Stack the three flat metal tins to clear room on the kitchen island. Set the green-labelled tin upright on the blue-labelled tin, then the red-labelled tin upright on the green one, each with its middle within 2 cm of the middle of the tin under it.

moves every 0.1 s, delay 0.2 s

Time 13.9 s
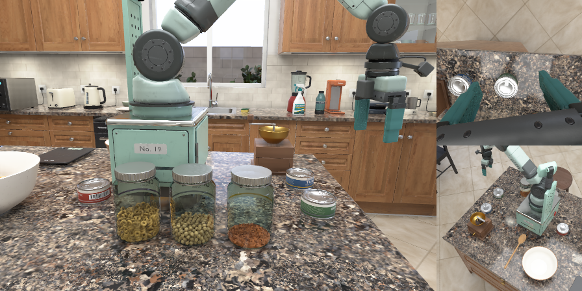C514 R588531416506599508515507401094e527422440

hold
R499502500500501499500
R498505501499502497500
R498510502499504494500
R499516504500507491500
R500519504500509488500
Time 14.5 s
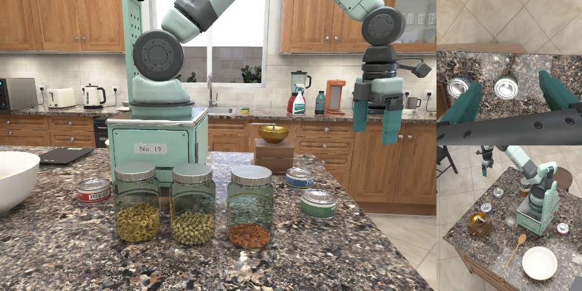C514 R587533417510599507513506401094e526422440

R502520504500510486500
R502518504499510486500
R501516503498509487500
R499514502498508488500
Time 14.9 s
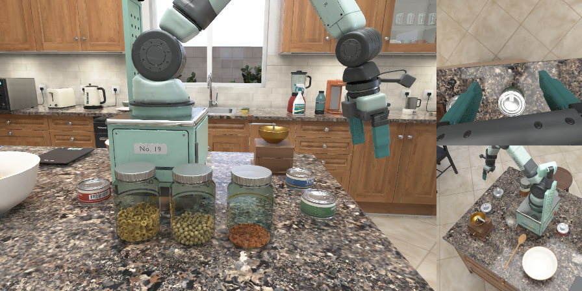C514 R588542419531595503499504400094e525420434

R498512501498508490500e493509438
R496511502497508489500e495517440
R495511504497509487500e499524447
R492512504497510486500e504528457
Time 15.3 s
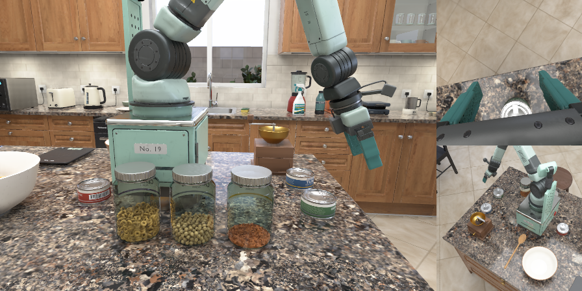C514 R586548419546589495487501401094e523424411

R488513504496510487500e510530472
R484514504496510487500e516532481
R481513504496510487500
R476514503496511488500
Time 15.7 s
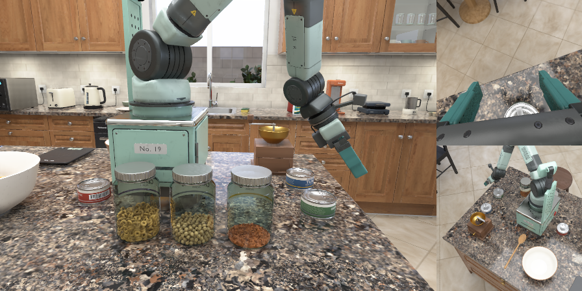C514 R581554421560578482472500404094e526437397

R473514503495511489500
R473513503495510490500
R473513503496509491500e521548499
R478511501497507494500e513547491
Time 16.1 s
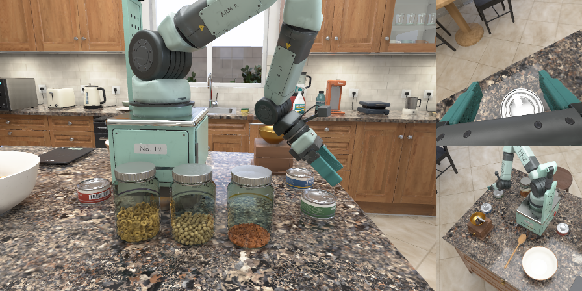C514 R571559423568567469459500409094e534449396

R486509500497504497500e506535492
R493506500498502498500e503521496
Re501509498
hold
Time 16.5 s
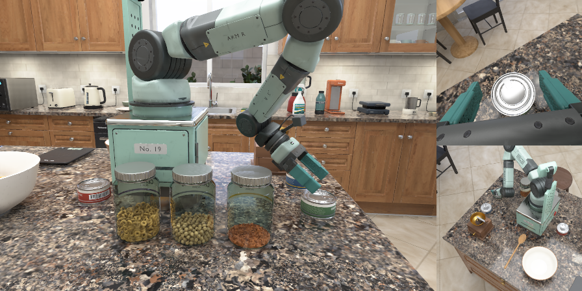C514 R563564423570560461451500413094e540468394

R500500500
hold
R501503500
R503509498
R506517497
R508525496
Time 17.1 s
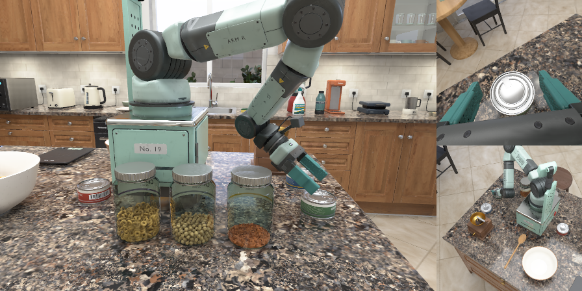C514 R563565423570559460451500413094e541471393

R509527495500499501500
R508524496
R506516497e497518491
R504510499e494516488
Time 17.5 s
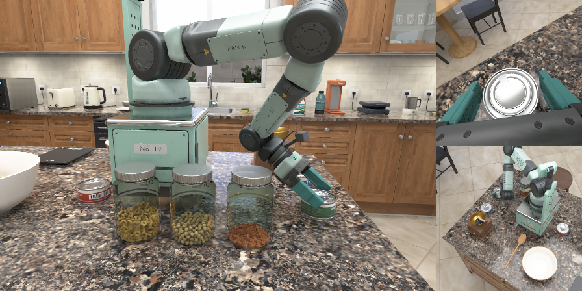C514 R567575421570560461451499413094e542479393

R501505499501500500460e496509492
R501503500500500500460e498504497
R500501499500500500460
R500501500500500500460
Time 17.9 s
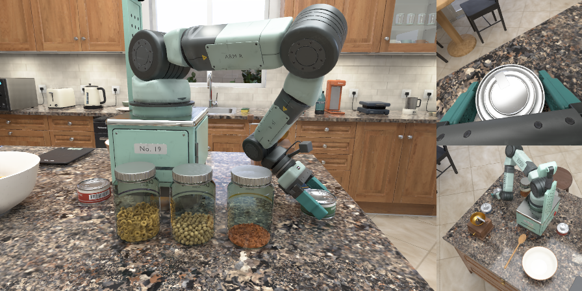C514 R568579421570560461451500413094e540484390

R500501500500500500490
R500501500500500500490
R500501500500500500490
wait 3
R501496500500499500500
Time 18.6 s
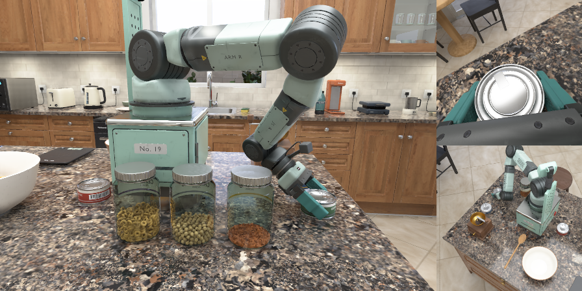C514 R568579421570560461451500413087e540484389

R502490501500498500500
R504483504500494500500
R506480507500490500500
R509480510500486500500
R510481512500483500500
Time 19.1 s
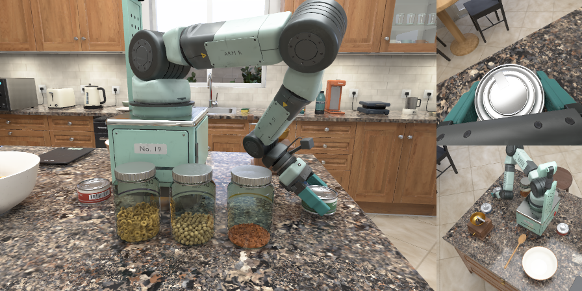C514 R569574422572560466457500410087e539477389

R510484513500481500500
R510486513500481500500
R510487514500481500500
R508488514501482500500e491478499
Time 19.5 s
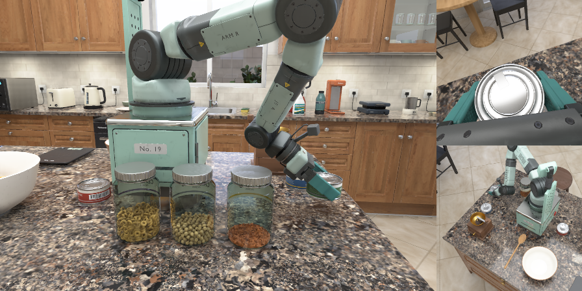C514 R573568426578560482478500402087e537468388

R508489515501482500500
R507490515500482500500
R506491515500482500500
R505491515500481499500
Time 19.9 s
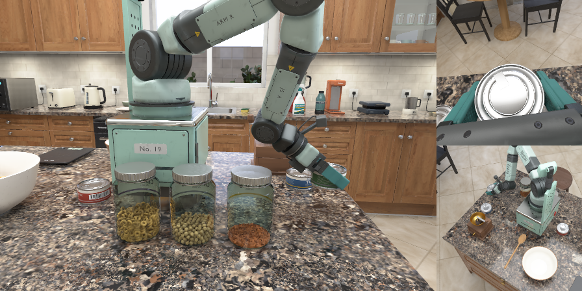C514 R577563433580560505506500400087e532458387

R504492516500481499500
R503493517500481500500
R501494517501482500500
R499495517501482500500e493498493
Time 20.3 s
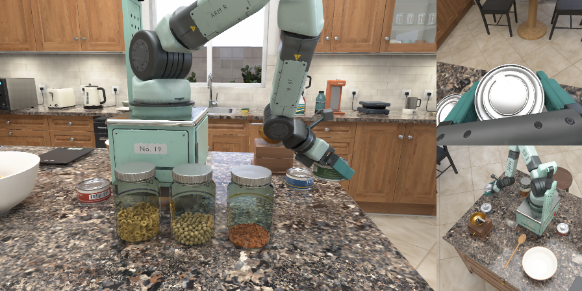C514 R579559441574560530537500407087e527452384

R497496518500482500500
R495497518500482500500
R494498516500483500500
R494499513500486500500
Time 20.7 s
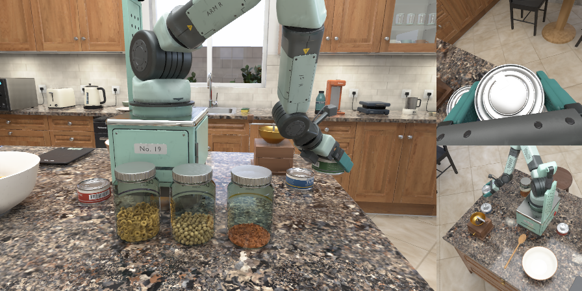C514 R579557448563560549562500421087e524452381

R496500509500490500500
R497500505500495500500
R499499502500498500500
R500499500
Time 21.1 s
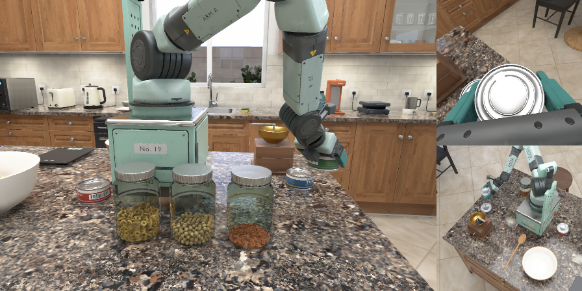C514 R577557453553560560574500433087e522455377

hold
hold
R496500508500498500500
R492502516500497500500
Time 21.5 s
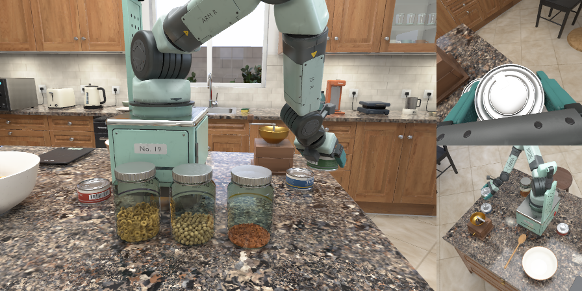C514 R577557454552560561576500435087e522456377

R487505526500496500500e518500519
R483507534500494500500e523502525
R483511533500494500500e523507524
R486515526500496500500e521512520
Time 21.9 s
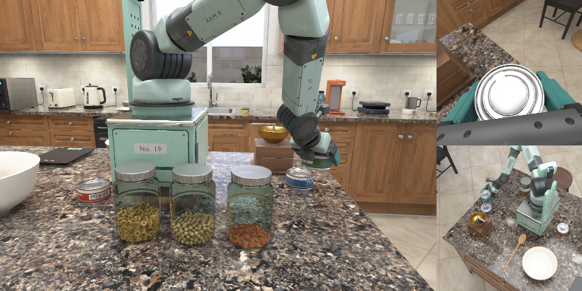C514 R573558460550560563578500438087e526456381

R490516519
R494516510500499501500
R498512504
R499507502500499500510
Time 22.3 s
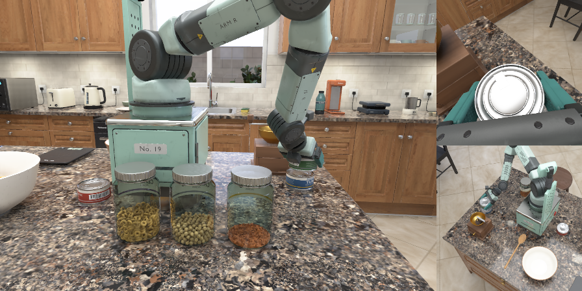C514 R567565473546560566582500443087e536462390

R500503500
R500501499
hold
hold
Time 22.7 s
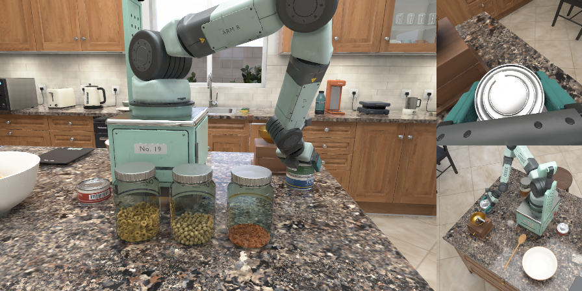C514 R567568474545560566583500444088e537464390

hold
R500492500500499500500
R499483500499497501500
R499477500499495501500
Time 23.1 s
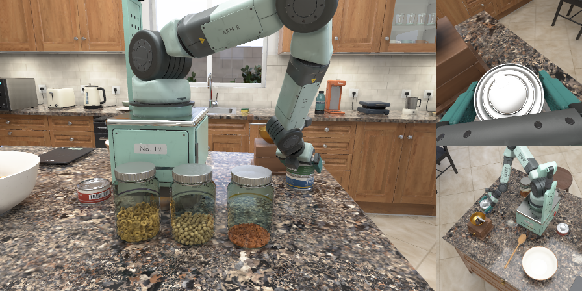C514 R567568473545560566583500444094e537465390

R498473502499494500500
R493471508499491500500e487475498
R488470514499488501500
R482471519499486501500
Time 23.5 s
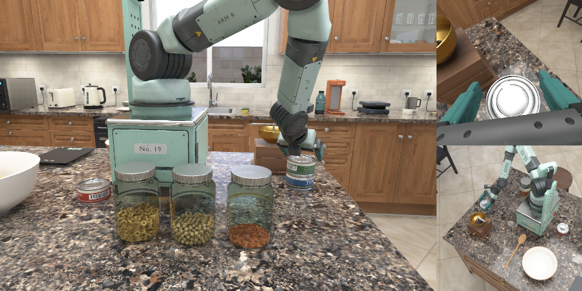C514 R566557474539561569587500450094e533456388

R476471523500484500500
R472471525500483500500
R469473525500482500500
R467475525501482500500
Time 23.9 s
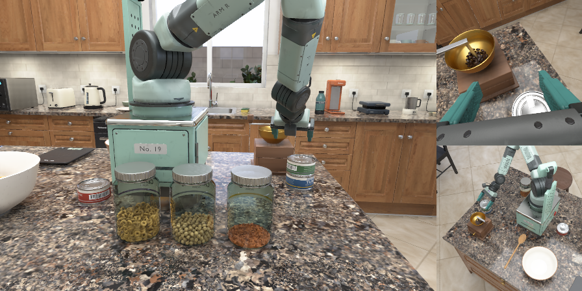C514 R557544483523562575596500471094e527448386

R464475525501481500500
R462477523501481500500
R461478521501481500500e505521494
R460479520501481500500e509521498
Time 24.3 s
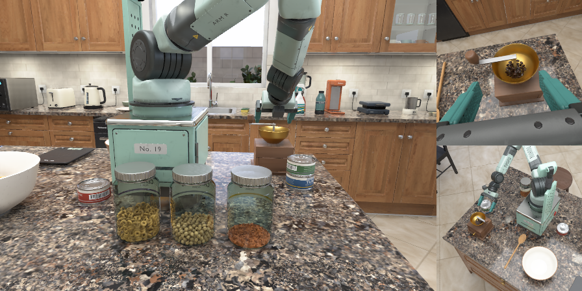C514 R540532495499562578600500502094e525453381

R460480519501481500500e512519504
R459482518501480501500
R459484516500481501500
R459487514500481501500e518510518
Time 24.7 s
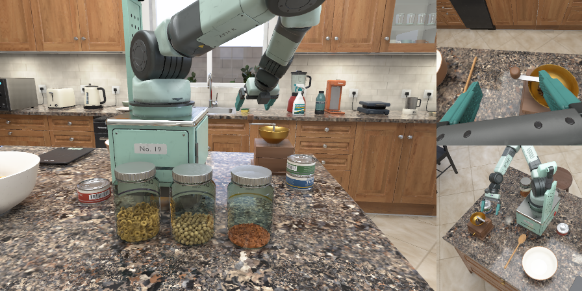C514 R525524502479562576596500527094e528459381

R458488513501481500500e520512521
R458490513501481500500e520510525
R457492512500481501500e521507531
R456494512500481501500e521506536
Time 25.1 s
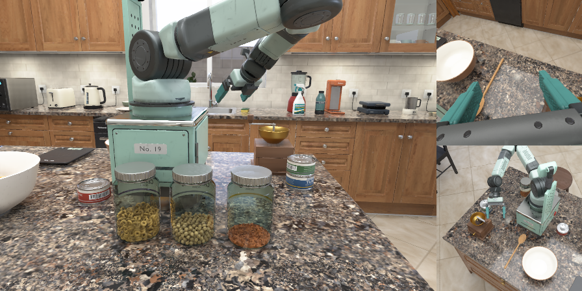C514 R506518509458561567584499554094e536464389

R454496512500481500500e521505541
R453497510500481500500
R451499509500481501500
R451500507501481501500e515504552
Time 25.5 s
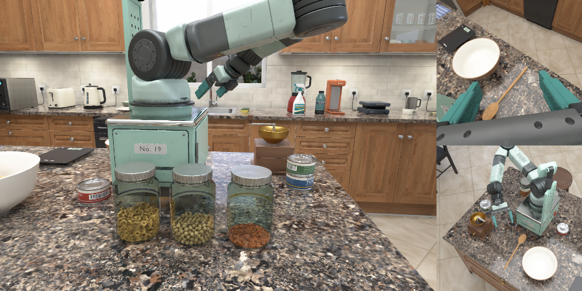C514 R484516514439561549563500578094e547466410

R449500505501481500500e512504556
R450499502500481500500e507502558
R447499500500481500500e503500562
R446500497500481500500e498499562
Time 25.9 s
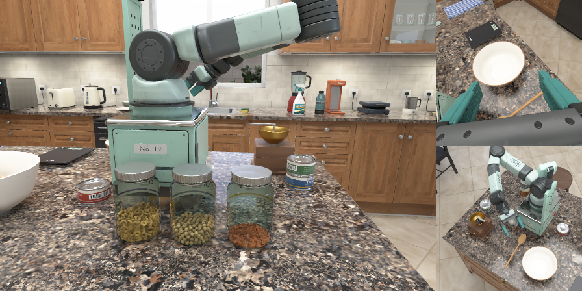C514 R465516517428561533541500591094e551466427

R446500493500481500500e492499563
R447500489500481501500e488499562
R448501486500482501500e483499560
R449502482500482500500e478500560
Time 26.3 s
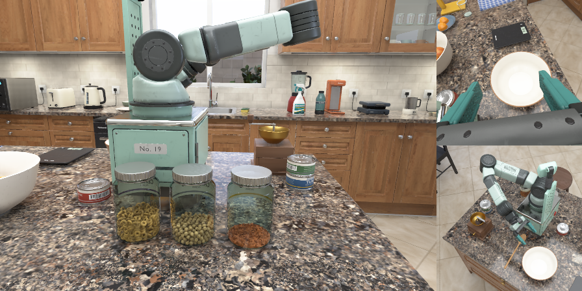C514 R441516515422561510513500599094e551466456

R450504478500481500500e473501559
R452507474500481500500e468502557
R455509470500481500500e465504553
R458512466500481500500e461506550
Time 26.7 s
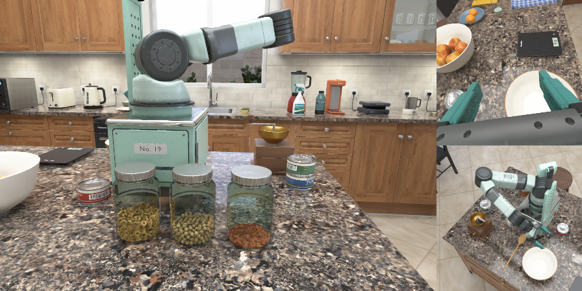C514 R418517506422561487484500599094e541465482

R462515463500481501500
R468518461500482501500
R472520459500482500500e455510537
R477523455500481500500e453513535
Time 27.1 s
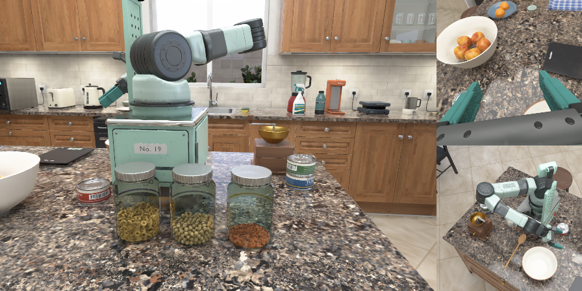C514 R400523491428561466456500590094e524468505

R484525455500481500500e454515529
R490528454501481500500e455517525
R496529455501481500500e457518521
R502530455500481499500e460520517
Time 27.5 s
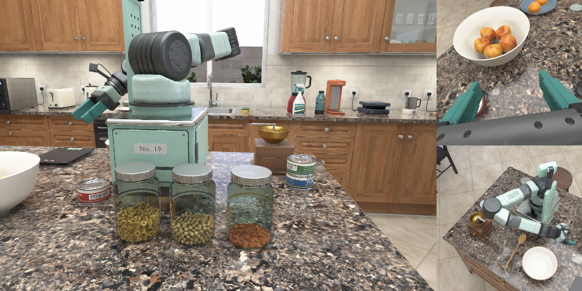C514 R391534471442561446432500574094e503473520

R508531457500481499500e462522513
R513529462500482500500e468523509
R517528465501481500500e472524507
R520525472501481499500
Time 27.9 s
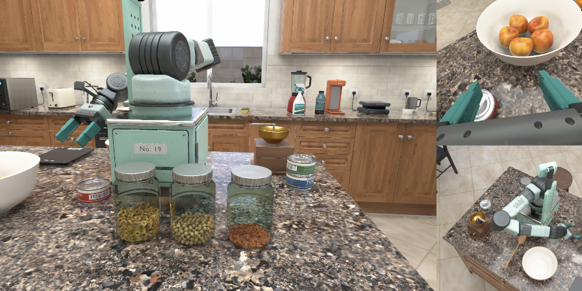C514 R393548452460562432414500551094e485482528

R523523477500481499500
R524519484500481500500
R524517490501481500500
R523513496500481500500
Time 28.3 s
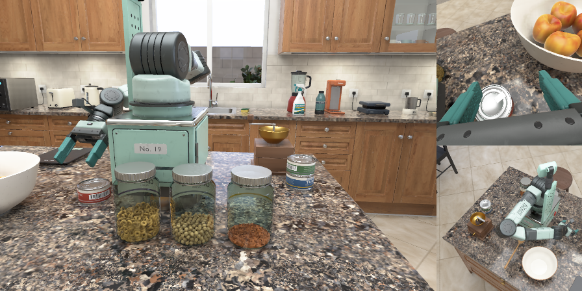C514 R402558440481562424403500525094e475492530

R520509500500482500500e495511499
R516506504500486500500
R512504507500491499500
R506502505500496499500
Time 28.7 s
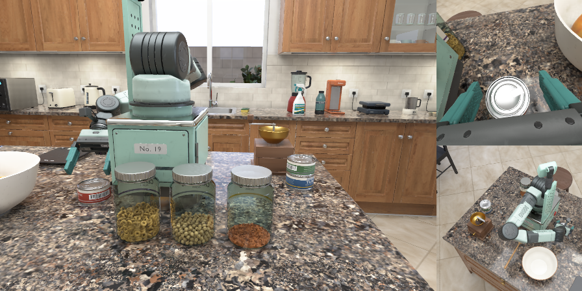C514 R411563438502562422400499497094e472498530

hold
hold
R500505498
R500512496
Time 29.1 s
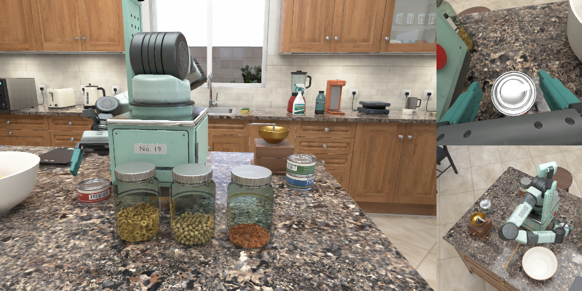C514 R413564440507562422400500492094e472499530

R500521493
R500527491500499500500e491520497
R500526492
R500521493
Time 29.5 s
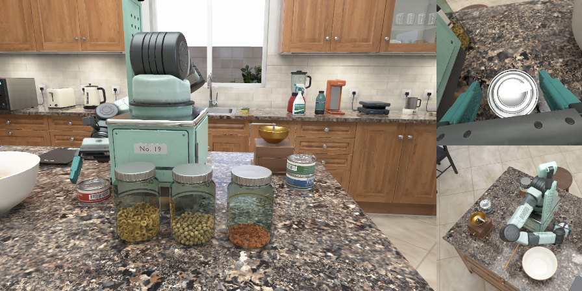C514 R413571438507562422400500492094e470502530

R500513495
R500507498500500500460
R500504500500500500460
R500502500500500500460
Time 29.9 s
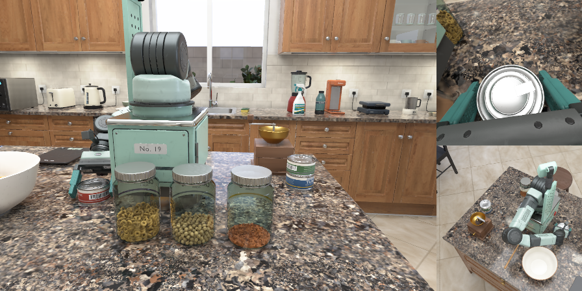C514 R414579435507562422400500491094e467509529

hold
R500500499501500500490
R500500499501500500490
R500501500500500500490
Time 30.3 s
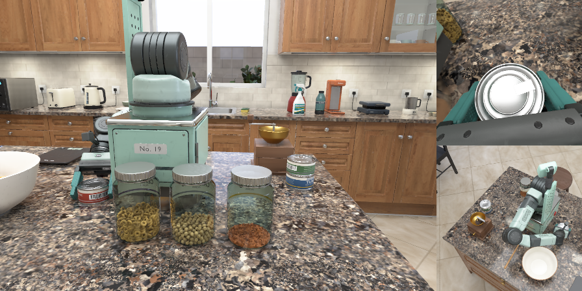C514 R414580435507562422400500491087e466509528

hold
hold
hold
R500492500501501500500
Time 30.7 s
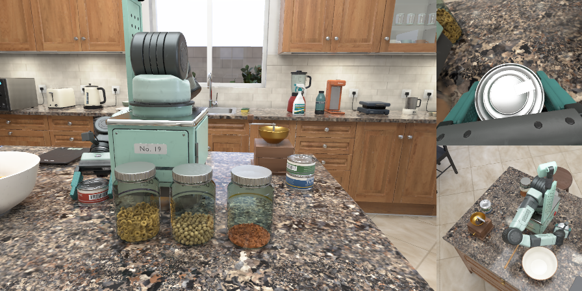C514 R414580435507562422400500491087e466510528

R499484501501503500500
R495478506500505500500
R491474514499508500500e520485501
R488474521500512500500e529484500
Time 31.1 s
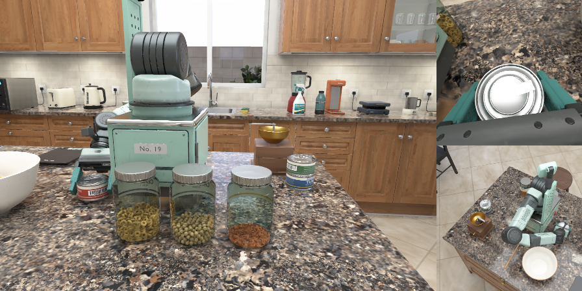C514 R413575435505563422400500494088e467507529

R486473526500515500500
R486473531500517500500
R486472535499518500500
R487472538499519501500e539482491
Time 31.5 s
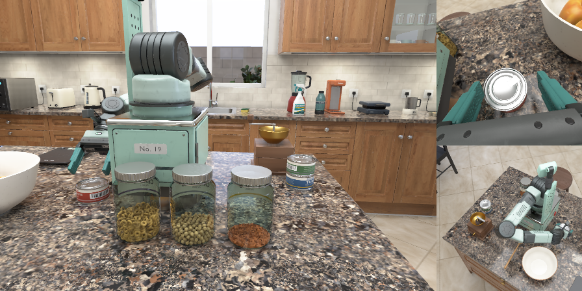C514 R408563445490563423401500513089e478499529

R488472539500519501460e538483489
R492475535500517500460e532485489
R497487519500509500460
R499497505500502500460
